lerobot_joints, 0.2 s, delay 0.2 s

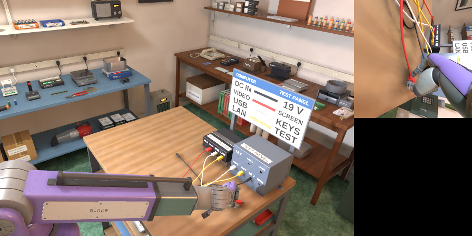R joints 41 72 104 53 -38 -127, 635 -388 14, 42 -52 -74, 78 63 0, 0, tips 16 36 122, 16 63 122, 7 35 82, -8 30 75, -18 31 66. Torso joints 702. Base. Camera -114 -554 825, 74 45 -50, 53 -85 2
{"j1.pos": 40.6, "j2.pos": 72.2, "j3.pos": 104.0, "j4.pos": 52.8, "j5.pos": -38.2, "j6.pos": -127.1, "grip.pos": 0, "thumb_x.pos": 15.8, "thumb_y.pos": 36.4, "thumb_z.pos": 121.6, "index_x.pos": 15.7, "index_y.pos": 62.7, "index_z.pos": 122.3, "middle_x.pos": 6.5, "middle_y.pos": 34.6, "middle_z.pos": 81.9, "ring_x.pos": -8.5, "ring_y.pos": 30.1, "ring_z.pos": 74.8, "little_x.pos": -17.7, "little_y.pos": 30.8, "little_z.pos": 65.8, "t1.pos": 702.1, "forward.pos": 0.0, "left.pos": 0.0, "turn_left.pos": 0.0}

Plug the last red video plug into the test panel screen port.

{"j1.pos": 40.6, "j2.pos": 72.3, "j3.pos": 104.5, "j4.pos": 52.8, "j5.pos": -38.3, "j6.pos": -127.0, "grip.pos": 1, "thumb_x.pos": 16.2, "thumb_y.pos": 44.9, "thumb_z.pos": 118.3, "index_x.pos": 16.2, "index_y.pos": 56.7, "index_z.pos": 120.8, "middle_x.pos": 6.2, "middle_y.pos": 35.3, "middle_z.pos": 84.1, "ring_x.pos": -8.8, "ring_y.pos": 30.4, "ring_z.pos": 75.3, "little_x.pos": -17.4, "little_y.pos": 32.2, "little_z.pos": 68.8, "t1.pos": 702.0, "forward.pos": 0.3, "left.pos": 0.0, "turn_left.pos": 0.0}
